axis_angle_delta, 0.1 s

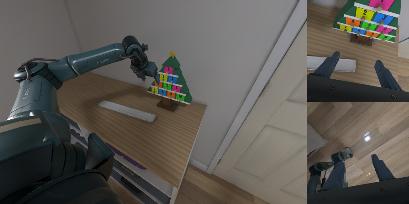R 248 -420 118, -1 0 -100, -26 -97 0, 60. L 509 421 271, 58 9 -81, 16 -99 0, 79. Base. Head 40 34. Camera 97 57 505, 63 53 -56, 64 -77 0

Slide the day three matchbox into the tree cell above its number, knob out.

left position: -0.1 0.0 0.1; rotation: 0.00 1.00 -0.02 0.2; gripper: 8.2
base: 0.0 0.0 0.0
